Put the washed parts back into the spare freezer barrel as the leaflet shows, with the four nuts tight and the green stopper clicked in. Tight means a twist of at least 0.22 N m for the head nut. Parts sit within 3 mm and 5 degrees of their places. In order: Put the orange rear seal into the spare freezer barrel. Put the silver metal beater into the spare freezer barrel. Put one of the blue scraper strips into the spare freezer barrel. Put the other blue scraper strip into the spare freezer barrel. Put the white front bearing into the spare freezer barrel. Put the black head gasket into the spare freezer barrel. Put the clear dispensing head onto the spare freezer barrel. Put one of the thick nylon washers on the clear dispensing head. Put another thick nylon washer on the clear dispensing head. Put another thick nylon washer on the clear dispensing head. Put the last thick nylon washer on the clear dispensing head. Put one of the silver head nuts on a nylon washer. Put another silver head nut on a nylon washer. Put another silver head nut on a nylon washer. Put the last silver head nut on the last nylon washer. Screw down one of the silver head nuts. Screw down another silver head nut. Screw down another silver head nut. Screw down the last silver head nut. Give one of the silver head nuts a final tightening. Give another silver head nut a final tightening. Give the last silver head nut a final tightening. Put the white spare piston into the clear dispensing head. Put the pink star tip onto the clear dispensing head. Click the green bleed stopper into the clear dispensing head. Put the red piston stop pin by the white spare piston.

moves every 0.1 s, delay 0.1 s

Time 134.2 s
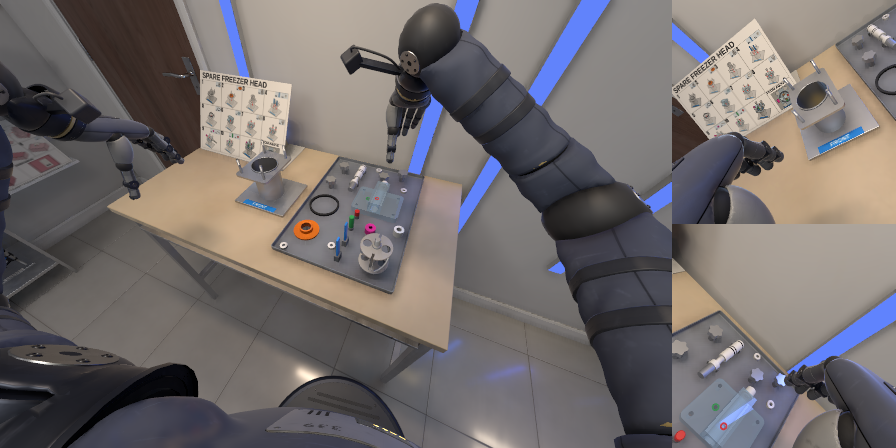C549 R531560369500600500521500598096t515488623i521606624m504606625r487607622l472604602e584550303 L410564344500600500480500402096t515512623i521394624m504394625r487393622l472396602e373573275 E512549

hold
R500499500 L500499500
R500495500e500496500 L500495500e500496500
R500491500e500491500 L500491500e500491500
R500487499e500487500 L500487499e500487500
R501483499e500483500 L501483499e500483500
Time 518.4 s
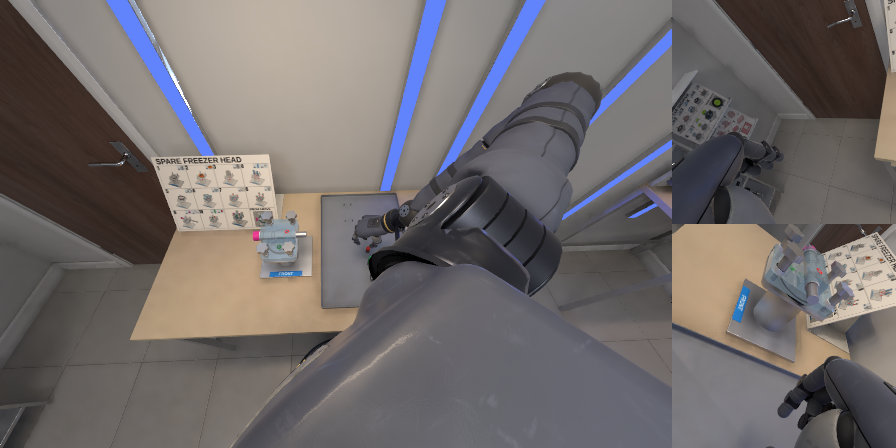C556 R529666340501600502403500523016t515524624i515569625m506543574r490541566l479539560e589547342 L359562210500600500575500434096t515512623i521394624m504394625r487393622l472396602e400571144 E452556

R515530494498496501500
R507524497
R502513499
hold
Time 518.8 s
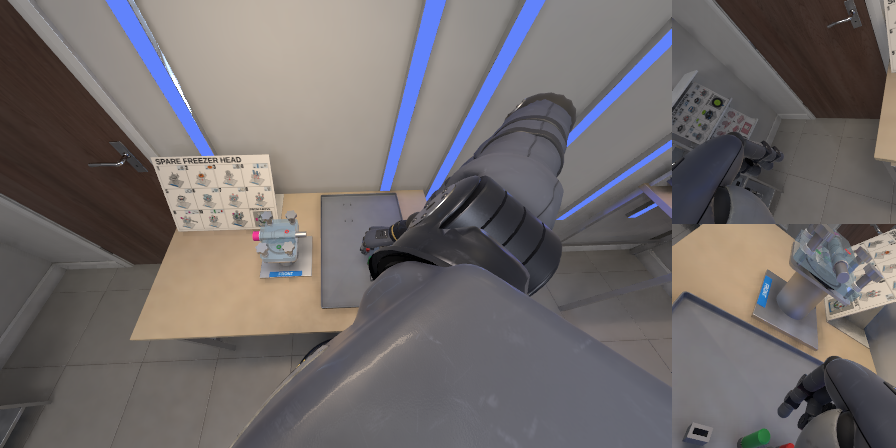C556 R532675339500600500402500521016t515524624i515569625m506543574r490541566l479539560e587554343 L359562210500600500575500434096t515512623i521394624m504394625r487393622l472396602e400571144 E452556

R500499500
hold
R500503501
R500512501
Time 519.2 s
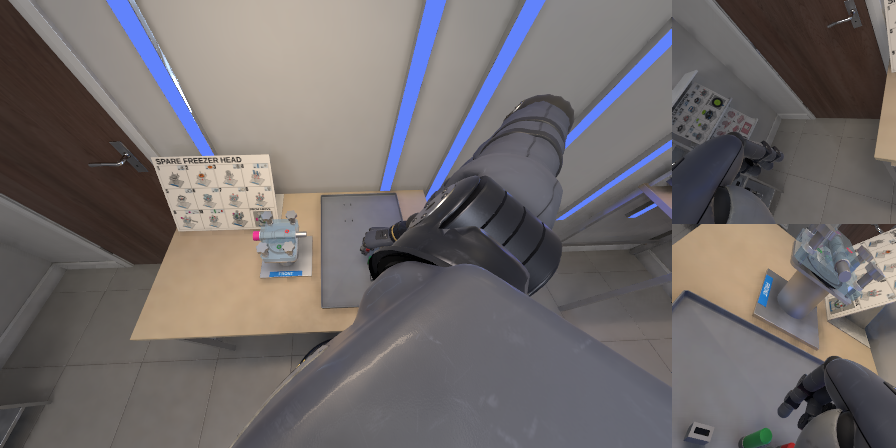C556 R532676339500600500402500521016t515524624i515569625m506543574r490541566l479539560e587555343 L359562210500600500575500434096t515512623i521394624m504394625r487393622l472396602e400571144 E452556

R499517501t500501500i500499500
R499517500t501505499i501494499m500500499r500500499l500500499
R500513500t500501500i500499500m500500501r500499500l501500500
Rt500504499i500496499m500500499r500500499l500500499
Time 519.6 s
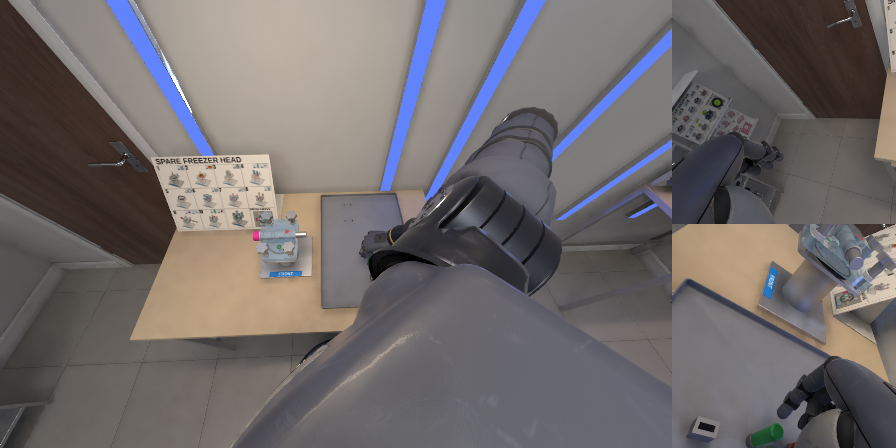C556 R531682339500600500402500521012t515527624i516565625m506543574r490541565l479539559e585561343 L359562210500600500575500434096t515512623i521394624m504394625r487393622l472396602e400571144 E452556

R500501500t500499500i500501500m500500501r500500501l500500501
Rt500503500i500496499m500500499r500500499l500500499
Rt500502501i500498501m500500501r500500501l500500501
hold
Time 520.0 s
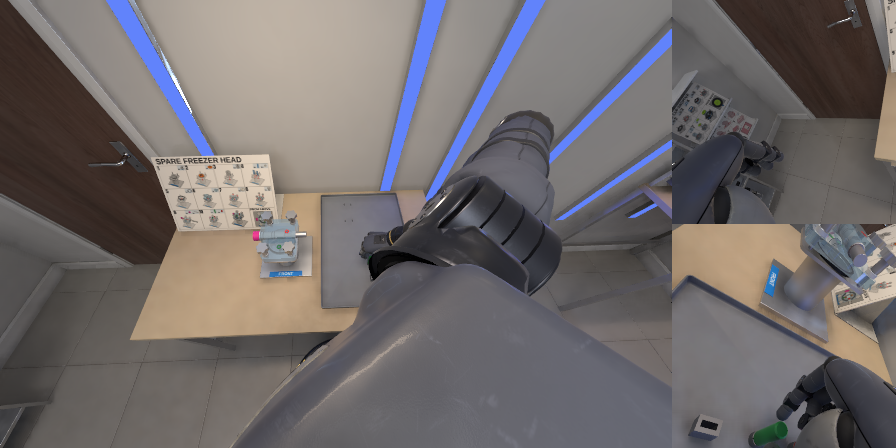C556 R531682339500600500402500521009t515529624i516564625m506543574r490540566l479539559e585561343 L359562210500600500575500434096t515512623i521394624m504394625r487393622l472396602e400571144 E452556

R500500500t500503501i500498501
Rt500504500i500495500
Rt500505500i501494500
Rt500505500i501495500
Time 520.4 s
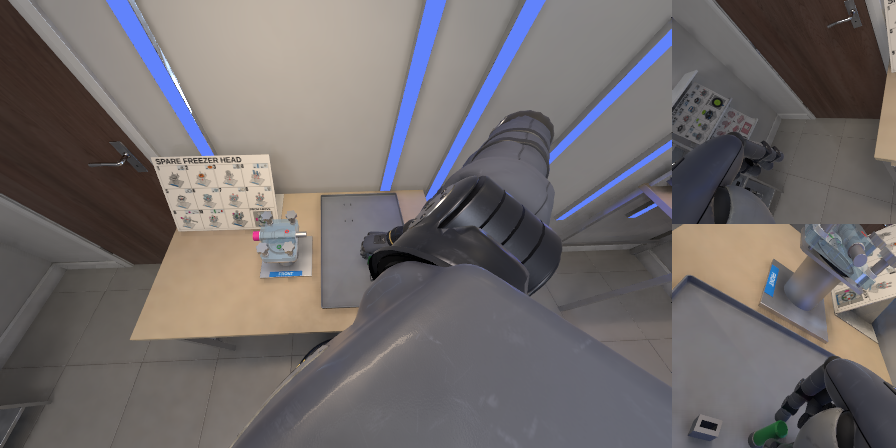C556 R531682339500600500402500521004t515532625i516560626m506543574r490540566l479539560e585561343 L359562210500600500575500434096t515512623i521394624m504394625r487393622l472396602e400571144 E452556

Rt500501499i500498499
Rt500505498i500494498m500500499r500500499l500500499
Rt501510497i501490496m500500497r500500497l501500497
Rt501512496i502488496
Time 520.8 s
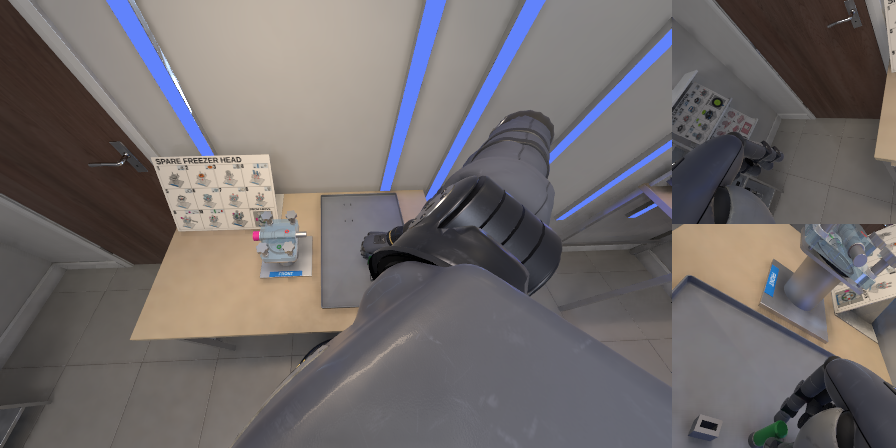C556 R531682339500600500402500521003t515533624i516559625m506543573r490540565l479539559e585561343 L359562210500600500575500434096t515512623i521394624m504394625r487393622l472396602e400571144 E452556

Ri502489496m500500497r500500497
Rm500500497r500500497l501500497
Rm500500497
Rm500500497r499500497
Rm500500497r499500497l500500498
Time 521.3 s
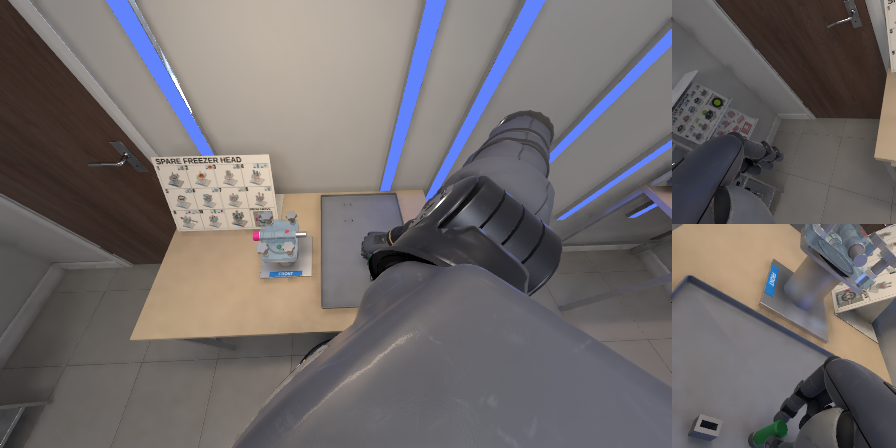C556 R531682339500600500402500521002t515533624i516558625m506544569r491540561l480539555e585561343 L359562210500600500575500434096t515512623i521394624m504394625r487393622l472396602e400571144 E452556

hold
Rm500500497r500501497l500500498
Re505500496
Rm500500497l500501498
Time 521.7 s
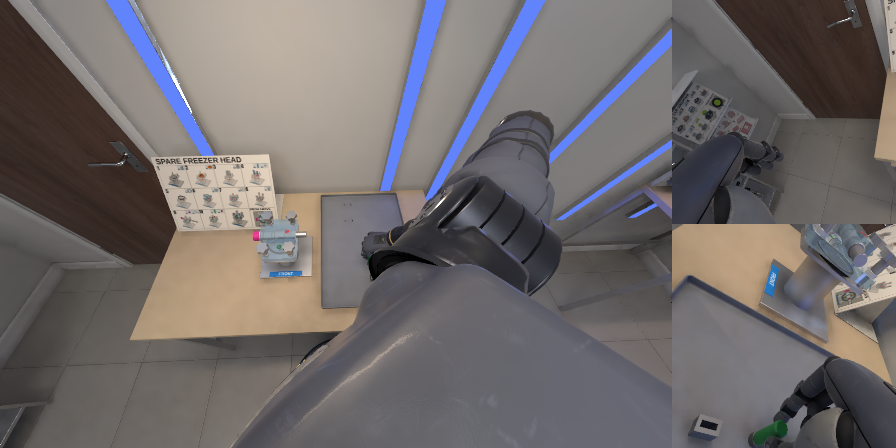C556 R531682339500600500402500521002t515533624i516558625m507544566r490541558l479539553e586561343 L359562210500600500575500434096t515512623i521394624m504394625r487393622l472396602e400571144 E452556

Re505502495
Rm500501498r500501499
Re505502495
Rm500501499r500501499l500501499
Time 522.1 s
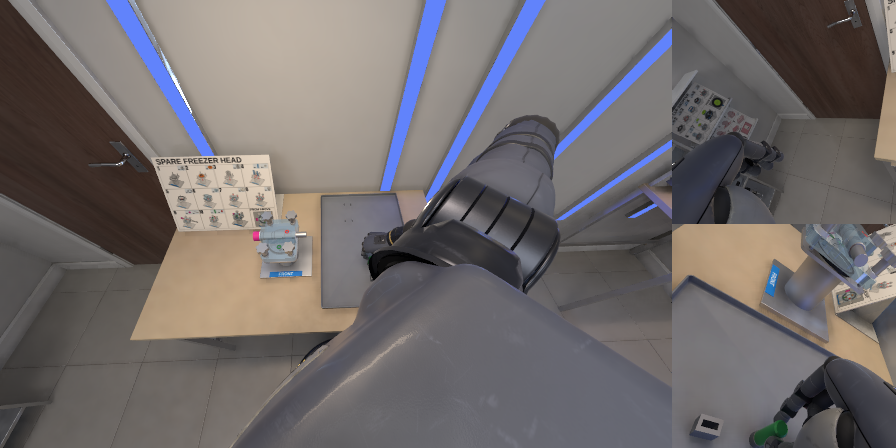C556 R531682339500600500402500521003t515533624i516558625m507545563r490542557l479540551e588562341 L359563210500600500575500434096t515512623i521394624m504394625r487393622l472396602e400571144 E452556

Re506502494
hold
Re507503493
Re508504491
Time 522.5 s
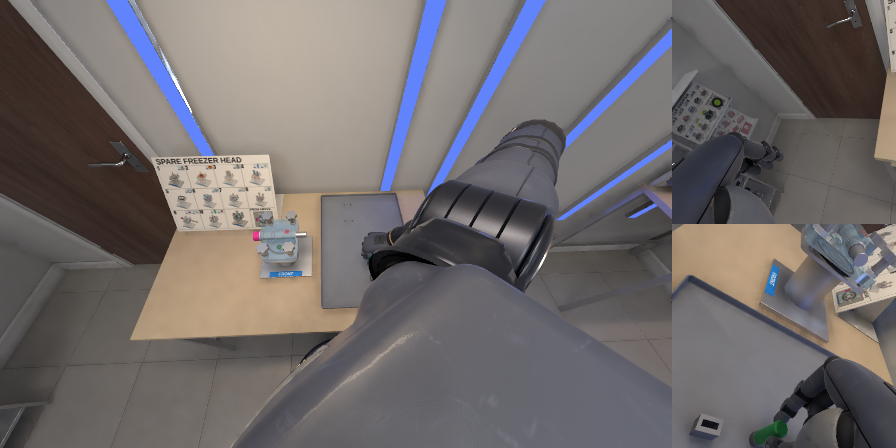C556 R531682339500600500402500521003t515533624i516558625m507545563r490542556l478541551e590563338 L359562210500600500575500434096t515512623i521394624m504394625r487393622l472396602e400571144 E452556

Re508503491
Re507505491
Re509505489
Re509507487
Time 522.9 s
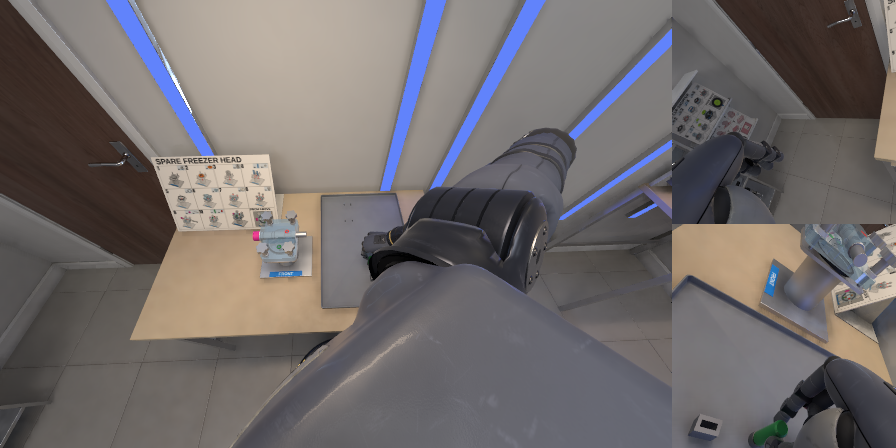C556 R531682339500600500402500521003t515533624i516558625m507545563r490542556l478541551e594565334 L359562210500600500575500434096t515512623i521394624m504394625r487393622l472396602e400571144 E452556

Re510507485
Re509507486
hold
hold
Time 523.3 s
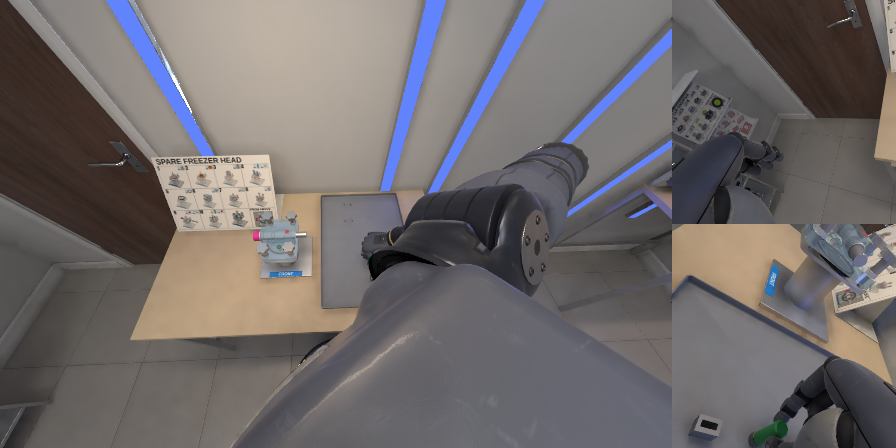C556 R531682339500600500402500521003t515533624i516558625m507545563r490542556l478541551e597567329 L359563210500600500575500434096t515512623i521394624m504394625r487393622l472396602e400571144 E452556

hold
R500489501
R499477500500499500500e488469525
R496466500500496500500e473453540
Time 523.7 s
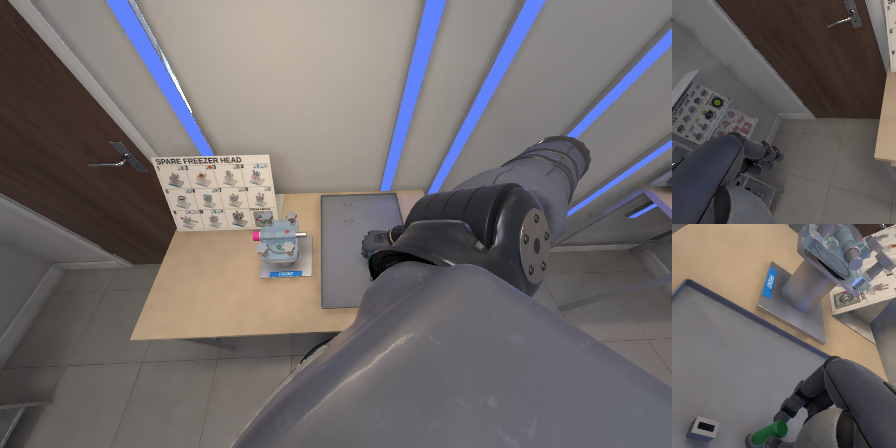C556 R531676339500600500402500519003t515533624i516558625m507545563r490542556l478541551e595561334 L358562210500600500575500434096t515512623i521394624m504394625r487393622l472396602e400571144 E452556

R491459499499493500500e460444545
R482455500499491500500e458445536
R475456499500490500500e463452524
R467460499500490500500e471463514
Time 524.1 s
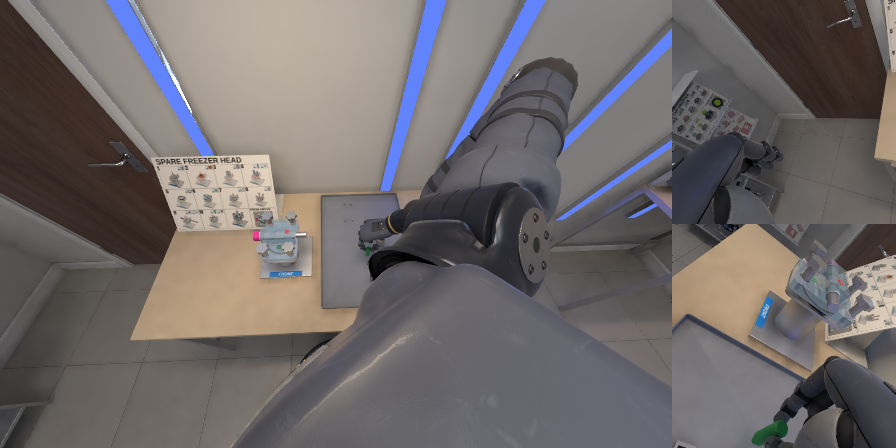C556 R524659339500600500400500508003t515533624i516558625m507545563r490542556l478541551e578538349 L359563210500600500575500434096t515512623i521394624m504394625r487393622l472396602e401571144 E452556

R463468499500491500500e477475509
R465483499500492500500e482492508
R471498499499493500500e485504509
R483503500e491506506
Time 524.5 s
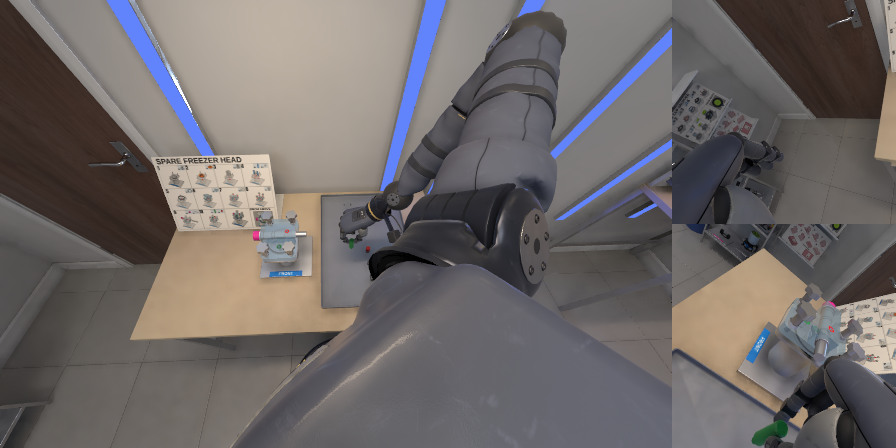C556 R509651338501600500400501494003t515533624i516558625m507545563r490542556l478541551e568532354 L359562210500600500575500434096t515512623i521394624m504394625r487393622l472396602e400571144 E452556

Rt502511497r499501500l500501500e499504501
hold
hold
hold
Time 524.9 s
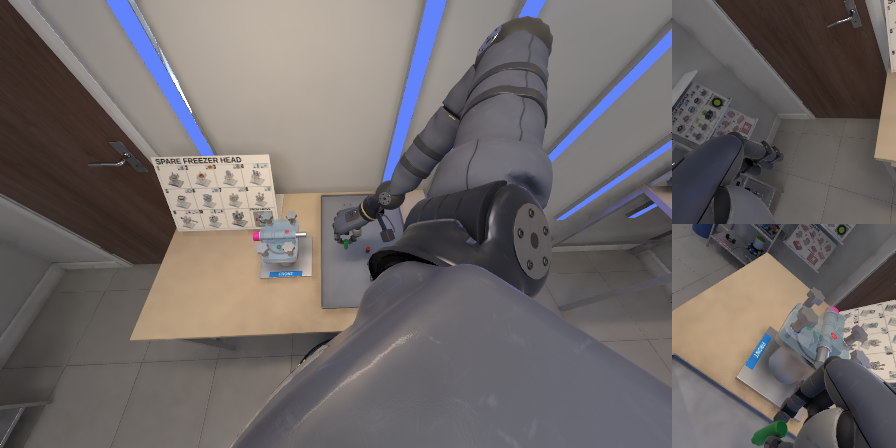C556 R508651339500600500400500495003t516533624i516558625m507545563r490543556l478542551e568533354 L359562210500600500575500434096t515512623i521394624m504394625r487393622l472396602e400571144 E452556

hold
Re507504497
Re517508493
Re518509492
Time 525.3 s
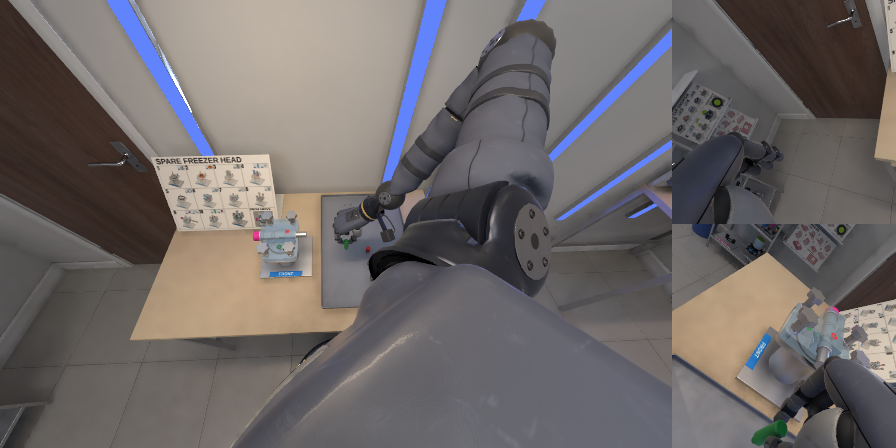C556 R508651338500600500400500495003t516533624i516558625m507545563r490543556l478542551e572535353 L359563210500600500575500434096t515512623i521394624m504394625r487393622l472396602e401571144 E452556

Re515508493
Re512507494
Re510505495
Re507505496
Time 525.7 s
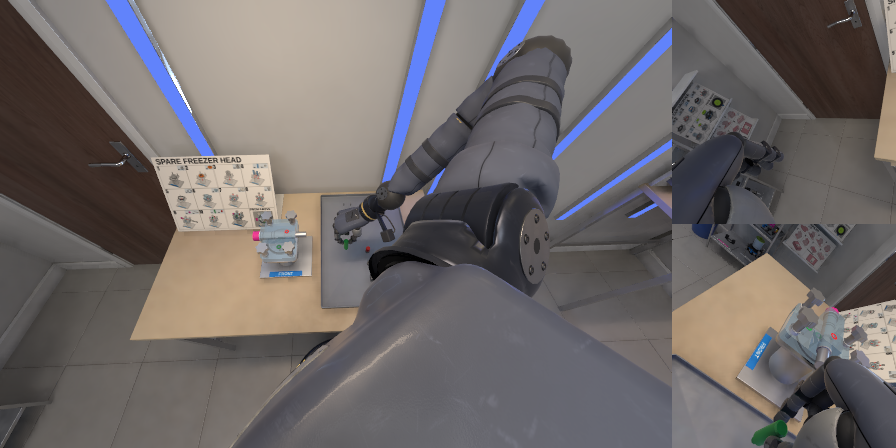C556 R508651339500600500400500495003t516533624i516558625m507545563r490543556l478542551e577538350 L359562210500600500575500434096t515512623i521394624m504394625r487393622l472396602e400571144 E452556

Re507505496
hold
Re504505497
hold
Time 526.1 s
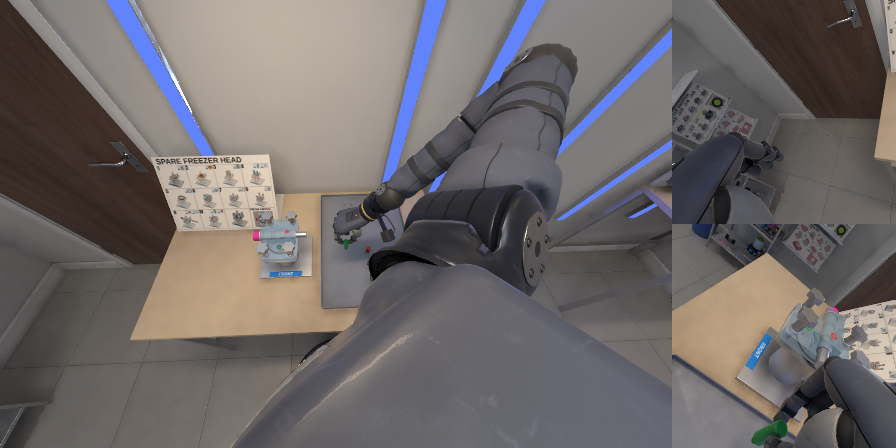C556 R508651338500600499400500495003t516533624i516558625m507545563r490543556l478542551e580540349 L359562210500600500575500434096t515512623i521394624m504394625r487393622l472396602e400571144 E452556

Re504504497
hold
Re506504496
hold
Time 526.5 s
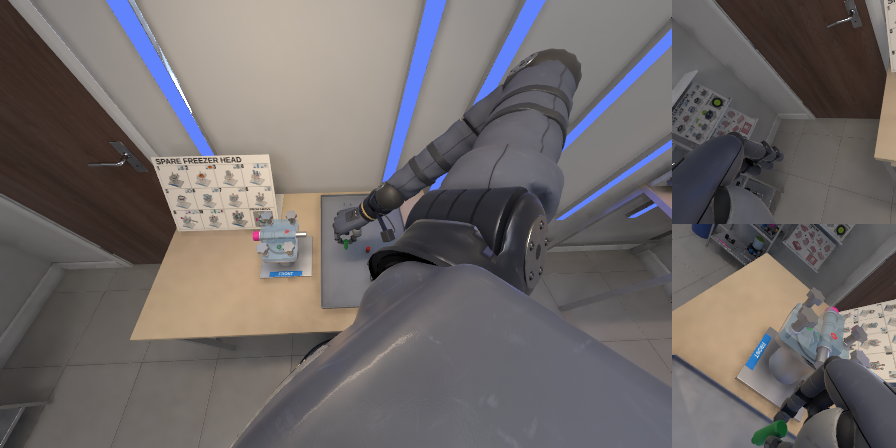C556 R508651339500600500400500495003t516533624i516558625m507545563r490543556l478542551e582541347 L359562210500600500575500434096t515512623i521394624m504394625r487393622l472396602e400571144 E452556

Re505505496
hold
Re505504496
hold
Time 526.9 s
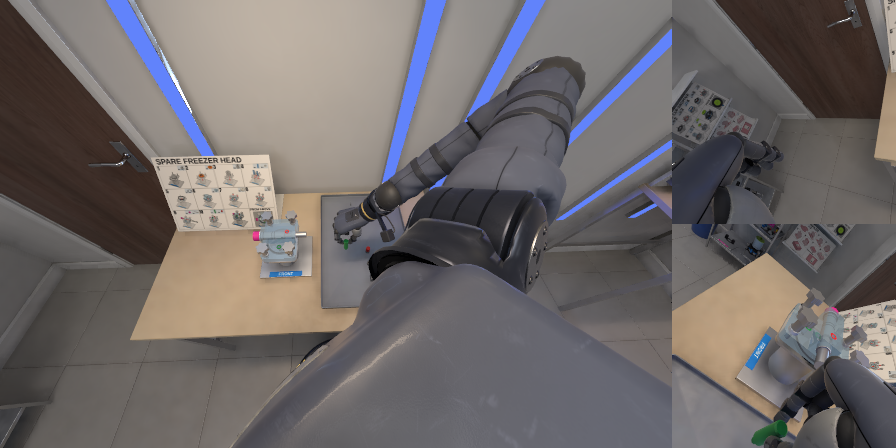C556 R508651338500600500400500495003t516533624i516558625m507545563r490543556l478542551e584543346 L359563210500600500575500434096t515512623i521394624m504394625r487393622l472396602e400571144 E452556

Re504504497 Le500500499
hold
hold
hold
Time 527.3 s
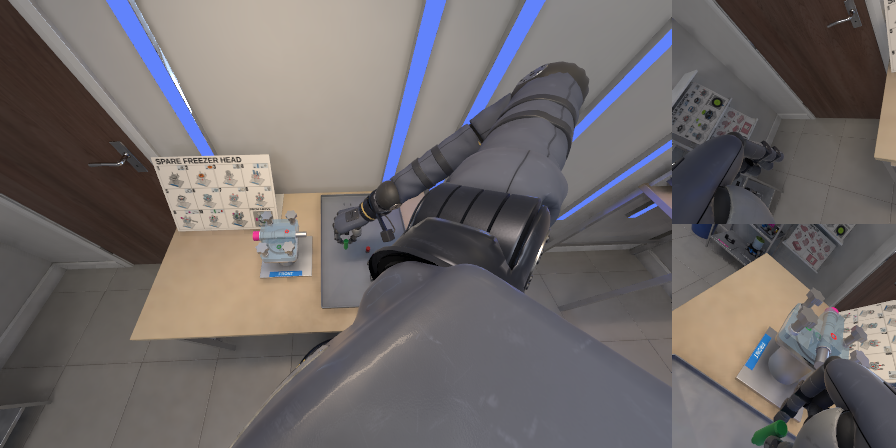C556 R508651338500600500400500495003t516533624i516558625m507545563r490543556l478542551e585543345 L359562210500600500575500434096t515512623i521394624m504394625r487393622l472396602e400571144 E452556

hold
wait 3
Re504503497 Le500500500
hold
R499498500
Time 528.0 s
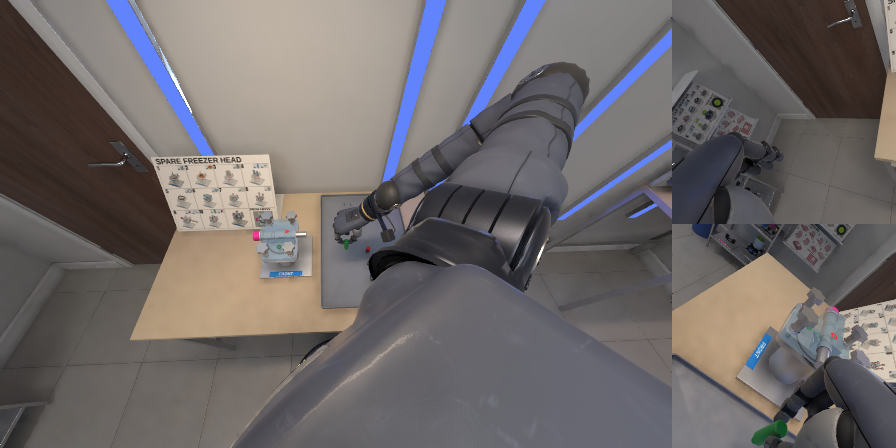C556 R508651339500600500400500495003t516533624i516558625m507545563r490543556l478542551e586544345 L359562210500600500575500434096t515512623i521394624m504394625r487393622l472396602e400571144 E452556

R501494500
R499487500
R494482500
R487478499
